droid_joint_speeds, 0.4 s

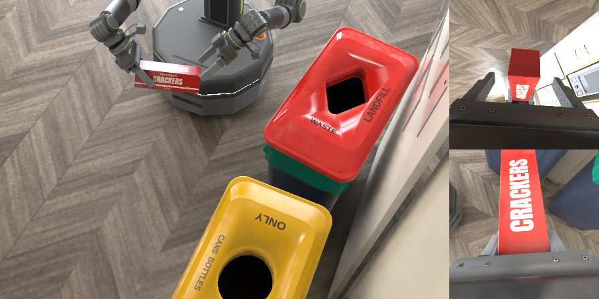R joints 36 -11 74 33 -98 77, 564 45 605, -3 63 -77, 83 45 34, 59. L joints 1 17 122 46 -77 125, 478 185 630, 55 -54 -64, 83 45 34, 100. Torso joints 462. Camera 1461 661 1867, -50 -20 -84, -40 91 2

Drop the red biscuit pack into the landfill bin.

[0.00, 0.00, 0.00, 0.00, 0.00, 0.00, 0.50, 0.09, -0.34, -0.32, -0.23, 0.06, -0.29, 0.09, 0.000]
